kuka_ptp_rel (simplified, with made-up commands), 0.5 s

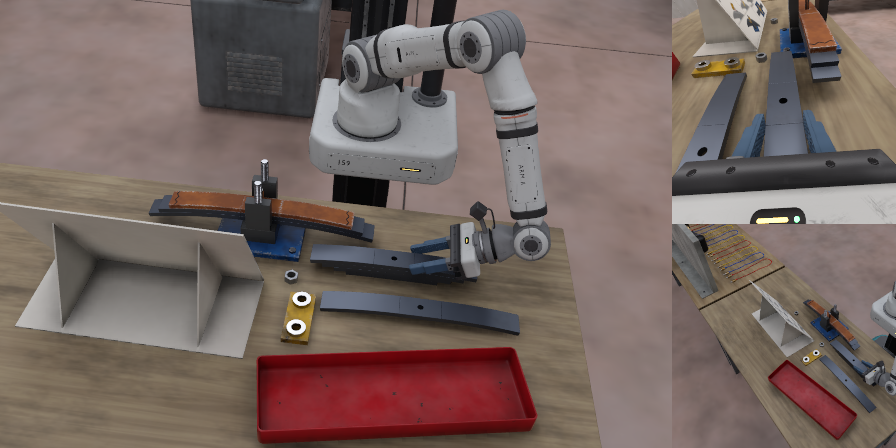R joints -38 52 100 -46 85 -22, 489 131 47, -1 -92 -40, -100 1 0, 45. Torso joints 480. Base. Camera 1531 17 1059, -74 -4 -67, -10 99 6

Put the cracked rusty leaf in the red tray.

PTP_REL {A1 0.07, A2 0.15, A3 -0.11, A4 0.11, A5 -0.23, A6 0.00}
GRIP(57.9)
